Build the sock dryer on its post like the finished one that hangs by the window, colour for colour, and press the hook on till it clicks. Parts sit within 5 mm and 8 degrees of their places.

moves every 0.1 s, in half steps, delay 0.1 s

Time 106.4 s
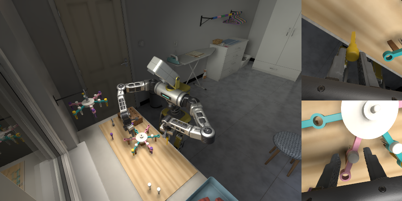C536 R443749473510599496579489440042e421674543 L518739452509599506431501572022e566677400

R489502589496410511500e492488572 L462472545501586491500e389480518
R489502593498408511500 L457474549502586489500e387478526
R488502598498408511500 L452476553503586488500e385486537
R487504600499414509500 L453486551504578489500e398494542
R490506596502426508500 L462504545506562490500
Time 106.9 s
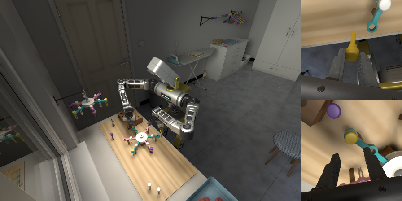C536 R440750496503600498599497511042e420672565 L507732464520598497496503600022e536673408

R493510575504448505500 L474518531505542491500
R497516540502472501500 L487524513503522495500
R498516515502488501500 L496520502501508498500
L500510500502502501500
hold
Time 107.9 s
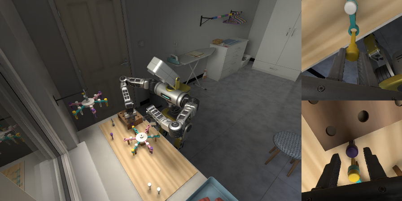C536 R439754509500600500590500543042e422675575 L503738469524597494522500597022e529677412

R501512498 L500528500
R500512500 L500538500
R500510500 L500544500
R500510500 L500544500
R500508500 L500542500
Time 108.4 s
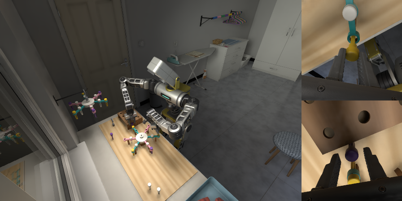C536 R439757509500600500590500543042e421676574 L503748469524597494522500597022e528683413

R500506500 L500534500
R500506500 L500528500
L500522500
R500502500e499496497 L500518500
Re499496497 L500510500
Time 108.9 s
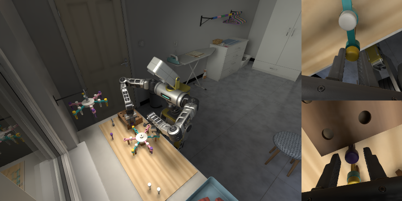C536 R439759509500600500590500543042e421676573 L503755469524597494522500597022e528687413

L500504500
hold
hold
R500500500500500500474 L500500500500500500514
hold
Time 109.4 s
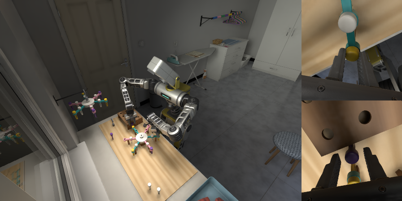C536 R439759509500600500590500543022e421676573 L503756469524597494522500597035e528687413

hold
hold
R500498500 L500498500
R500492500500500500492 L499490502
R500482500 L497482498500498500500
R497464498500504500500 L495472485499494502500
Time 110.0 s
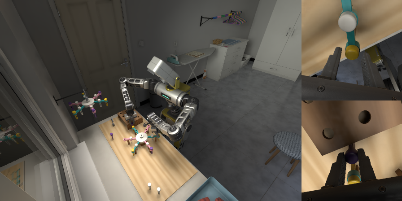C536 R439756509500600500590500543022e421675574 L502753469524597495521500598036e528686413

R491450492500510500500 L490466466496488502506
R471442474500522500500 L484474433495478504500
R451444457500532500500e496470475 L479486402494468506500
R433456437500544500500 L477492382493458508500e570478465
R425466423500552500500 L477494377492452509500e572482468
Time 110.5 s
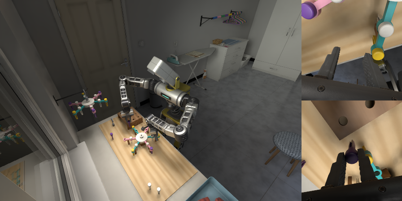C536 R429743500500600500598500521022e421669569 L498748449521598496498505600042e541680406

R439474410500554500500 L477494375491446511500e565486476
R464476400499554502500 L477494375491442511500e554492483
R497476391499552502500 L477494375493440512500e545492487
R523478390499550502500 L477496377493440512500
R532484403500540500500 L477494377493440512500
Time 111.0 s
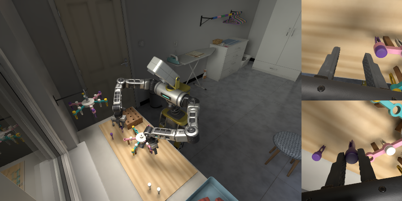C536 R423737473500600500596500472022e421666544 L492747415512599498446508584042e554678401

R529492424500528500500 L476492376496440511500
R519506456500516500500 L476494376497440510500
R510512480499508502500 L476496376497444510500
R501510494 L475500378497450510500e470502508
R500504500498500499500 L476506383499454509500
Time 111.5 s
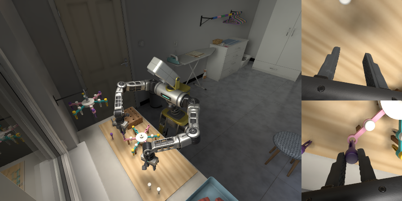C536 R427737462500600500591501458022e424667532 L486745382504600500411504545042e553680402

L481522403499464506500
L485538431500474504500
L489536463499486502500
L495528488499494502500
L497516501
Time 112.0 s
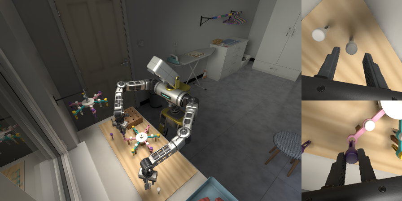C536 R427737462500600500591500458022e424666533 L483752366500600500403500524042e542685406

L499506502
hold
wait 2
R501504498502498501500 L500506500
R501510498501498503500 L502514501
R501522498 L503518502
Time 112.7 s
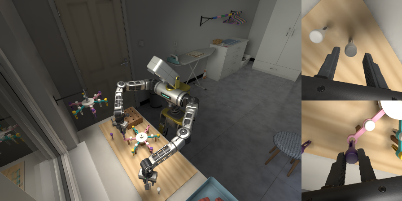C536 R427738462499600500591501459022e424667532 L483754366500600500403500524042e542686406

R501530498 L503514502
R500538500 L502512501
R500542500 L500512500
R499544502 L500510500
R499542502 L500508500
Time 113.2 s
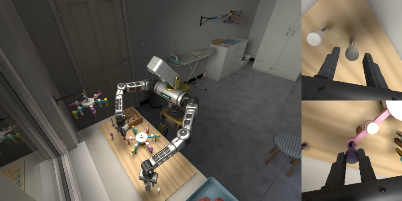C536 R427747462499600500591501459022e424672531 L484758366500600500403500524042e542688406

R500536500 L500506500
R500528500500502500500 L500504500
R499522502 L500504500
R499518502
hold
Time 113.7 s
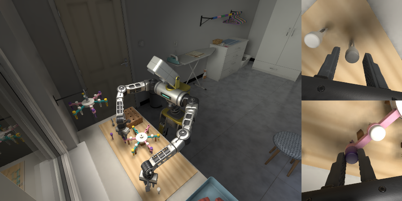C536 R427755462499600500591501458022e424676530 L484759366500600500403500524042e541688406

hold
hold
R500500500500500500514 L500500500500500500474
hold
hold
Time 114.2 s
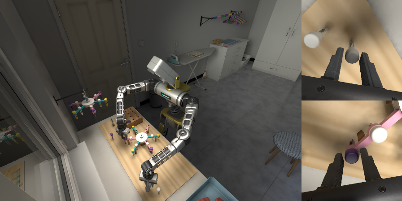C536 R427756462499600500591501458036e424676530 L484759366500600500403500524022e541688406

hold
R503498499
R501492498 L500492500500500500492
R497482501500498500500 L499482502
R487472506502490501500 L496468511500504500500
R472468516506480501506 L493458528500508500500
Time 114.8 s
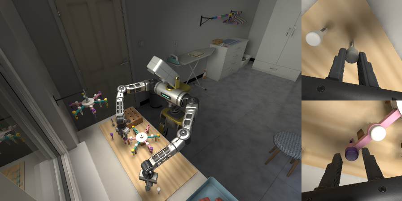C536 R426752463499600501593502463036e424674530 L483754368500600500403500526022e543686406

R441476528512458503500 L483458560500514500500e524470487
R415490541517436503500 L475464590500520500500
R402498547522424502500 L470468610501526498500
R401500549523420500500 L467468615501530498500
R409504544523428497500 L468470616501534498500e484480504
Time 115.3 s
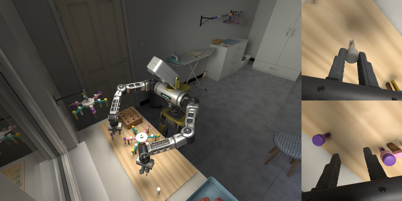C536 R405749473493599515598505517042e423674532 L477745390500600499410500544022e547680404

R421508539518444497500 L467470618502536501500e480480507
R451512524513466498500 L469470619502538501500e469484509
R479516511504484500500 L469470619500540500500e461488514
R495512501502494501500 L467470618500542500500e453486521
L467470618501540498500e444484527
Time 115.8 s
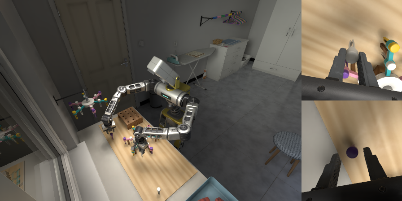C536 R393753478489597522590500544042e424677531 L467737425500600499434501575022e538676407

R500500500 L469470619501540498500e441482533
L467468618502540501500
L468470616502540501500
L468472616500538500500
L469476619500536500500
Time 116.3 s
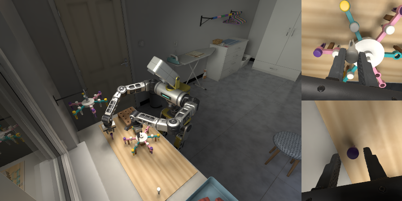C536 R393752478489597522590500544042e424677531 L459729453500600499463501593022e521672418

L469482619502534501500e436488564
L469496614502530501500e437494572
L470512605500526500500e443506573
L477534582500520500500e458518559
L486548552502516501500
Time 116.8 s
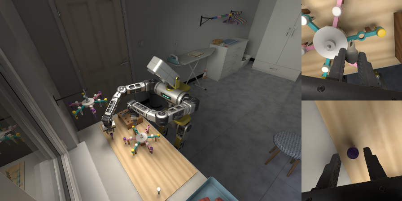C536 R393753479489597522590500544042e424677531 L451732483500600499489501599022e506672436

L493544524502510501500
L498530508
L500514500
L501504498
hold
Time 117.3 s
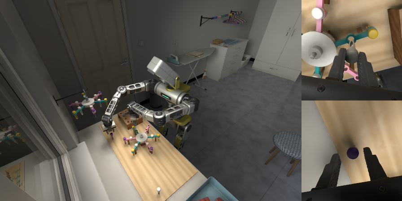C536 R393752478489597522590500544042e424677531 L451737485500600500493500600022e505676438

hold
R500508500 L501504498497500501500
R500514500 L501510498
R500514500 L500520500
R499512502 L500528500
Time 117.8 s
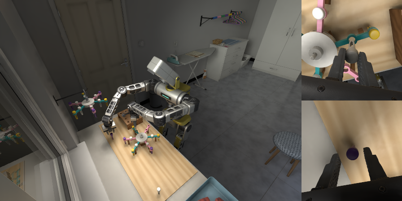C536 R393754478489597522590500544042e424678530 L451740485500600499493501600022e504677438

R499512502 L500538500
R499510502 L500542500
R500510500 L500544500
R500508500 L500542500
R500506500 L500536500
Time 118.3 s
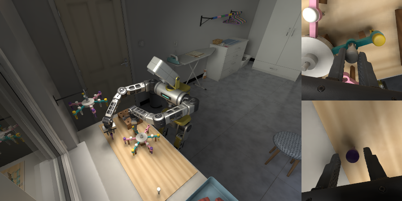C536 R393757479489597522590500544042e424680530 L451751485500600499493501600022e504683439

R500504500 L500528500
R500504500 L500522500
L500518500
hold
R500500500
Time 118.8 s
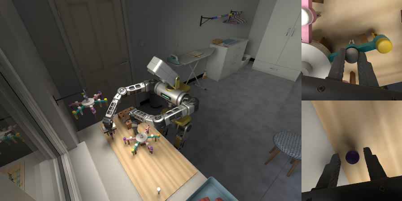C536 R393758479489597522590500544042e424680530 L451756485500600499493501600022e504686439

L500500500
hold
R500500500500500500474 L500500500500500500514
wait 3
L500498500
R500500500500500500492 L500490500e497488501
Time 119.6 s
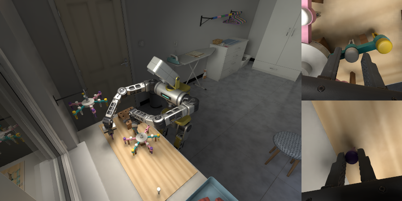C536 R393758479489597522590500544022e424680530 L451756485500600499493501600036e504686439

R500498500 L501480498
R500492500 L503464490500498500500
R502482501500502500500 L509452477500492500506
R512466503500504500500 L518454446500486500500
R526454506500508500500 L531466416500480500500
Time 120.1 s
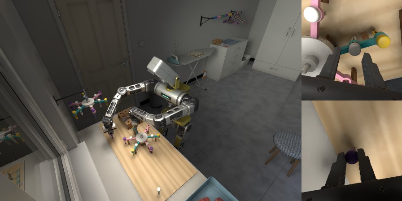C536 R394755479489597522590500543022e424678531 L452748481499600499489501599042e507681434

R555446514498514499500 L540482393500474500500e561480420
R583442521498520499500e491450543 L543494384500470500500e571488423
R600440527498526499500 L544502379501468498500e575496428
R607442527499530497500 L546508379501466498500e577500437
R614448528501532498500 L546510379500462500500e578498444
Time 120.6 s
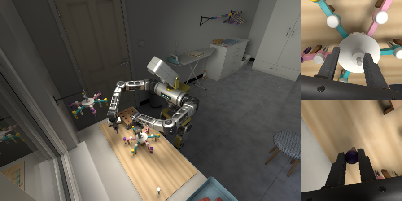C536 R413740484493597521596501527022e421666542 L463744452500600499464501593042e526678414

R617454530501534498500 L544508379500460500500
R620464529501536498500 L544504379500460500500
R622472530501538498500 L544506379500460500500
R624488530501536498500e504478498 L545508380500460500500
R624498530501536498500 L544508379500462500500
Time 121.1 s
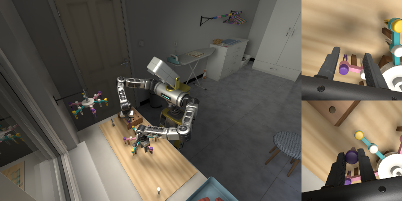C536 R444730492500598522600501496022e422660546 L475747419500600500432500574042e547679404

R624508530502532497500 L544506379498462499500
R623516529502530497500 L544508379498462499500e538500490
R610520526503524499500 L543506381500464500500e535496493
R592520522503518499500 L545508380500466500500
R556520515501510498500 L545508380500468500500
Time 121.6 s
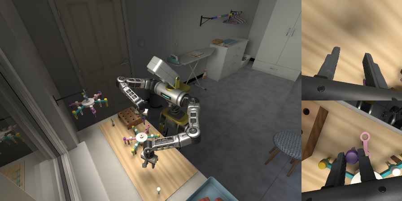C536 R477734500506597523595501469022e425659536 L489749384500600500410500543042e557680401

R525518505 L543506381500472500500
R506514501501502498500 L539508395498478499500
L530510413498482499500
L517516447
L506520478500496500500
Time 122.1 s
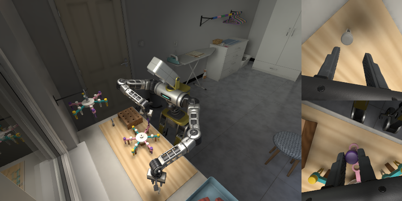C536 R480737501508597523594500467022e425661534 L498751360500600500403500525042e555683402

L500512496
hold
L500500500
hold
R500502500
R501506498501500503500 L500506500
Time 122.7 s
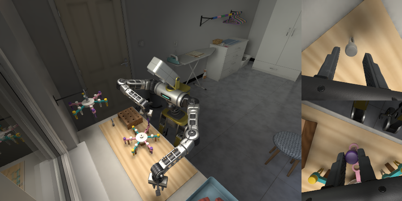C536 R480737501508597523594500467022e425661534 L498753358500600500403500524042e554684402

R499510497501500505500 L502514501e499498502
R499520497 L502516501
R500528500 L502514501
R499538502 L501514503
R500542500 L499510502
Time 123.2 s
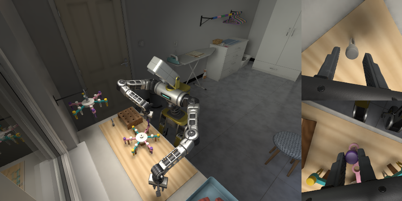C536 R480743501506597524594503467022e425663530 L499757359500600500403500524042e554685402

R500544500 L500510500
R500542500 L500508500
R500536500 L500506500
R501528498 L500504500
R500522500 L500504500
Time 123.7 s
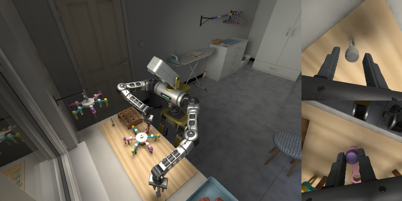C536 R480753500506597524594503467022e425670528 L499758359500600500403500524042e553686402

R500516500e500502496
R500510500 L500502500
hold
hold
hold
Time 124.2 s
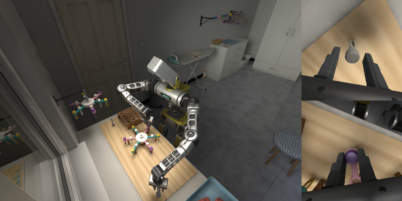C536 R480756500505597524594503467022e426670527 L499759359500600500403500524042e553686402

R500498500500500500514 L500500500500500500474
hold
hold
hold
R500496500 L500494500
R500488500 L500486500499500502492
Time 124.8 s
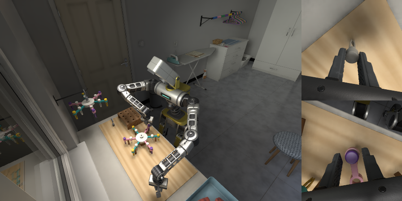C536 R480755500505597524594503467036e426670527 L499759359500600500403500524022e553686402

R493478500500506496500 L499474506499502502500
R479470499501516487500 L496460519500506500500
R455470506499530478504 L491452543501512498500
R425478516495546474500 L483452576500520500500
R405486523487556471500 L479456602500528500500
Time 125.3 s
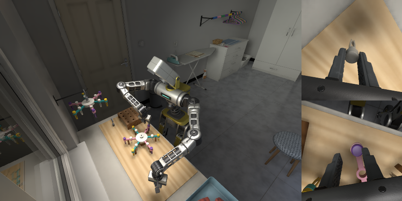C536 R470749502524595519585489448040e420669547 L497749368500600500406500533022e560681401

R393494523480562472500 L479456613500536500500e524472495
R388498517474566473500 L477456617501540498500
R382500511471568474500 L479458618501542498500
R380500506470570473500 L478462619503544499500
R378498502471572471500 L478464619502546501500e482478503
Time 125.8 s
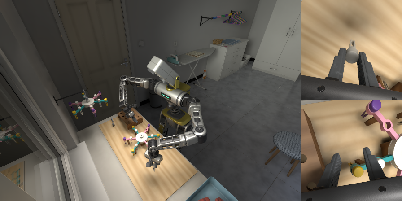C536 R443747505546586479540459418040e426676586 L491738396500600499421501561022e563675400

R374500500477574468500 L477470621501548498500
R373502502484574460500e506512513 L477476621501550498500
R375504507496572456500e496508491 L477482621503550499500
R378510521511568453500e488512477 L478486624502550501500
R386518539527564451500e484512467 L478492624502548501500
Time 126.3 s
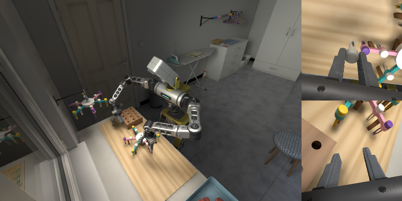C536 R410748507543565438466448422040e428681590 L485731428500600500456500590022e550670403

R394526558540558452500e480508456 L478498624500548500500
R412534566547548460500 L476504623500546500500
R433540562545536471500 L476508623500542500500
R458540547535524481500 L478510624503540499500
R482532522520512491500 L478512624503536499500e412502562
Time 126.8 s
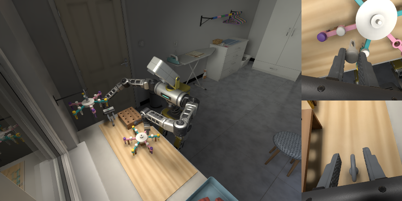C536 R386756522540572444422495438040e423684578 L479732461500600499497501600022e528671413

R496520507508504498500 L478512615502532501500
L481514598501524503500
R500502500 L488516572500516500500
L493520535500508500500
L497516512502504501500
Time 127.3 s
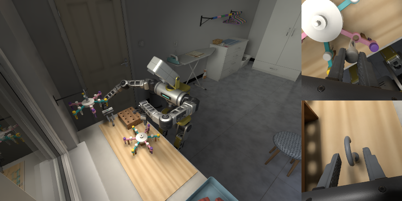C536 R385760524540574446420500440040e423685576 L474736487500600499520501598022e512673427

L499508502
L500502500500500500500
hold
hold
R501506498 L501504498498500499500
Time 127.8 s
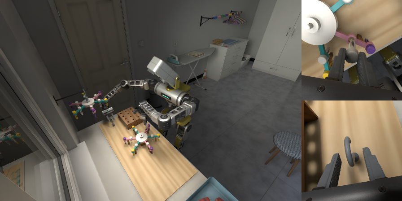C536 R385760523540574447420500440040e423685576 L474738487500600500521500598022e512674427

R503514495500502500500 L501512498
R503516495 L501522498497502501500
R505514496500502500500 L503530499
R503512495 L502538501
R502512497 L500542500
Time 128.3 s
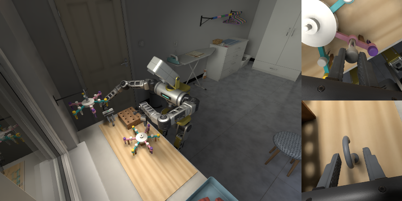C536 R386763522539574446419500441040e423686576 L474743487500600498522502598022e512677427

R502510497 L500544500
R504508498 L503542499500502500500
R501506498 L503534499
R501506498 L500528500500502500500
L500522500
